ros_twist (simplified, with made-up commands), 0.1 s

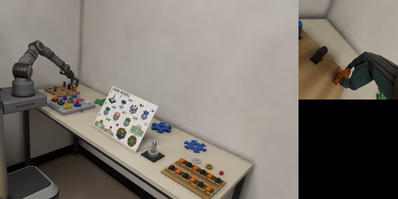R 595 199 861, -1 0 -100, 100 0 -1, 12, tips 13 22 104, 13 57 105, 6 36 59. Base. Camera -680 -1651 1597, 74 58 -33, 65 -75 13

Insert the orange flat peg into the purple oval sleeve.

twist: {linear: {x: -0.019, y: -0.085, z: 0.107}, angular: {x: -0.01, y: 0.00, z: 0.28}}
gripper: {position: 0.000}
thumb: {thumb_x: 0.000, thumb_y: 0.000, thumb_z: 0.000}
index: {index_x: 0.000, index_y: 0.000, index_z: 0.000}
middle: {middle_x: 0.000, middle_y: 0.000, middle_z: 0.000}
cmd_vel: {linear: {x: 0.000, y: 0.000}, angular: {z: 0.00}}
